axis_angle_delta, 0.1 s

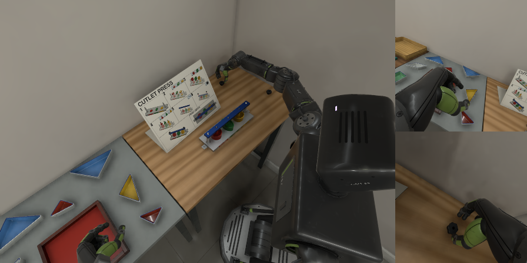R 475 -726 43, 2 0 -100, 82 -57 2, 44, tips 15 17 124, 24 76 126, 6 76 125, -10 40 66, -21 39 59. L 523 253 322, 14 -75 -64, -98 -18 -1, 18, tips 15 -24 124, 15 -70 126, 7 -44 74, -10 -40 66, -21 -39 59. Base. Camera 245 258 886, 24 -53 -81, -94 -32 -6

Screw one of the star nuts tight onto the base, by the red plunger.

right position: 0.0 0.1 0.1; gripper: 4.3; thumb: 0.0 0.0 0.0; index: 0.0 0.0 0.0; middle: 0.0 0.0 0.0; ring: 0.0 0.0 0.0; little: 0.0 -0.1 0.0
left position: 0.0 0.0 0.0; rotation: -0.99 -0.12 0.03 0.1; gripper: 1.7; thumb: 0.0 -0.1 0.0; index: 0.1 0.0 0.0; middle: 0.0 0.0 0.0; ring: 0.0 0.0 0.0; little: -0.1 0.0 0.0
base: 0.0 0.0 0.0
